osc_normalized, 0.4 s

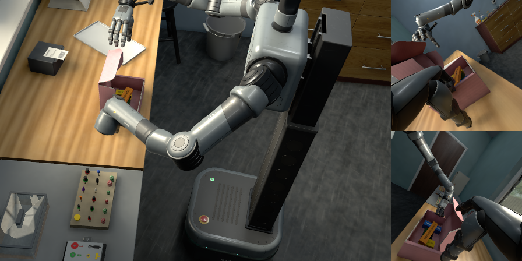R 603 -144 977, -8 45 -89, 6 89 45, 96, tips 16 -13 122, 29 103 124, 6 106 124, -18 104 122. L 555 99 802, 8 -33 -94, -15 93 -34, 31, tips 17 6 124, 25 -42 65, 6 -41 61, -13 -37 60. Base. Camera 183 1248 2095, 4 -67 -74, -98 -18 11

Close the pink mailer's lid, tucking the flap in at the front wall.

[0.128, 0.197, -0.020, 0.006, 0.107, -0.056, -1.00, 0.000, 0.000, 0.000, 0.000, 0.000, 0.000, 0.000, 0.000, 0.000, 0.000, 0.000, 0.000, 0.000, 0.000, 0.000, 0.000, 0.000, 0.000, 0.37, 0.000, 0.000, 0.000, 0.000, 0.000, 0.000, 0.000, 0.000, 0.000, 0.000, 0.000, 0.000, 0.000, 0.000, 0.000]
